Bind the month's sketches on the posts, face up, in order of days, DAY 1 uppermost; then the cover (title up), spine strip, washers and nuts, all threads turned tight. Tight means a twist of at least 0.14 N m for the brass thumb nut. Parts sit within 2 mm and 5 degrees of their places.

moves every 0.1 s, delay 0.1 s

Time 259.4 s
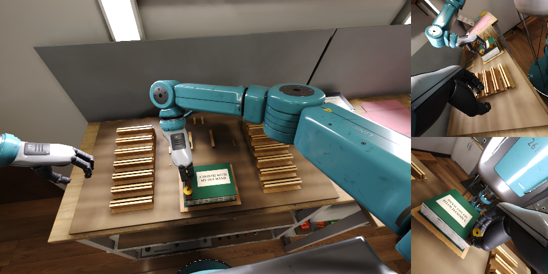C551 R491620319500600500509500400018t515530624i524562625m506562625e545559316 L422607307500600500411500454033t515477624i524429625m507430626e373543235 E488552

R501500500500554500500
R501500500500554500500
R501500500500554500500e553506494
R501501500500554501500
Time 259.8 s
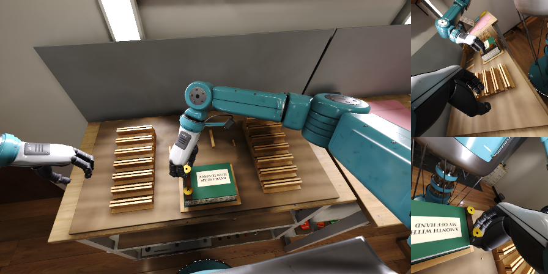C551 R491620319501600500434501425017t514530624i524562625m506562626e567564316 L422607307500600500411500454033t515477624i524429625m507430626e373543235 E488552

R500501499500552501500
R500500498500550500500e530514485
R500501498500550500500e519532477
R500501498500551500500
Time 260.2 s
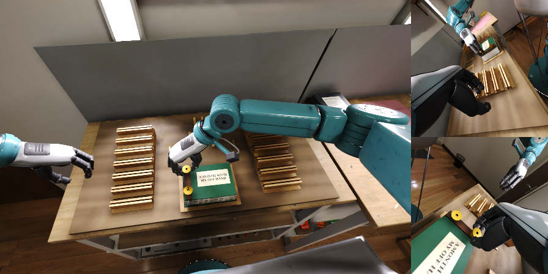C551 R491620319501600500400501492017t514530624i524562625m506562626e584567312 L422607307500600500411500454033t515477624i524429625m507430626e373543235 E488552

R500501499500553500500t504513497
R499501499501554500500
R499500499501555499500
R499500499500555499500
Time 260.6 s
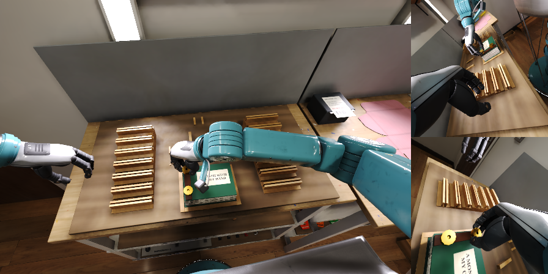C551 R491620319500600500424500565017t514530624i524562625m506562626e584581303 L422607307500600500411500454033t515477624i524429625m507430626e372543235 E488552

R499500499500550500500e459522488
R499500498501543499500
R499500498501528499500
R499500498501512499500
